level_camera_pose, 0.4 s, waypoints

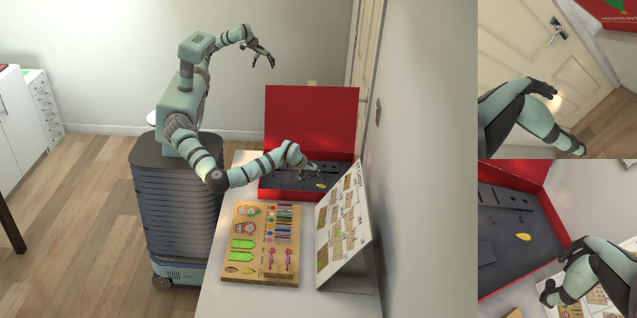R 237 1142 1391, 0 100 -2, 95 1 30, 21, tips 14 16 91, 14 63 91, 5 36 62. L 86 968 2127, 0 100 0, -99 0 14, 81, tips 13 11 103, 18 -89 104, 4 -89 105. Base. Camera 1266, -2 59 81, 100 4 0
R559786598500600498595501530021t500500500i500500500m500500500 L522742782500600500401500514081t500500500i500500500m500500500 B500500500

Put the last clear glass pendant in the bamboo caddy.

R573790617500600499573501568020i500500501 Li499499500
